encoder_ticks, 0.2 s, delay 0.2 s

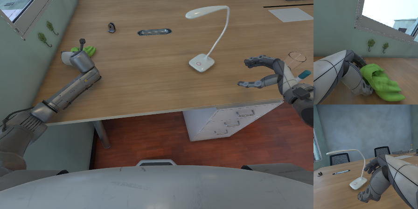R joints -24 58 28 135 -122 35 -120, 465 -342 180, 57 58 -58, 82 -42 38, 70, tips 12 8 134, 25 94 136, 6 94 135, -12 95 131. L joints 31 42 -37 88 -13 -82 145, 759 446 38, 78 9 -62, 2 -99 -12, 58, tips 13 -14 134, 25 -88 135, 7 -88 135, -12 -88 131. Torso joints 582. Camera 122 -2 527, 52 -1 -85, -2 -100 0
1769,2706,2370,3582,657,2444,683,70,12,8,134,25,94,136,6,94,135,-12,95,131,2402,2528,1627,3051,1902,1111,3703,58,13,-14,134,25,-88,135,7,-88,135,-12,-88,131,582

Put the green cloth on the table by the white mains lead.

1770,2707,2373,3583,659,2446,685,70,12,7,134,25,94,136,6,94,135,-12,96,131,2388,2558,1645,3157,1922,1037,3675,58,12,-14,134,25,-88,136,7,-89,135,-12,-88,132,581
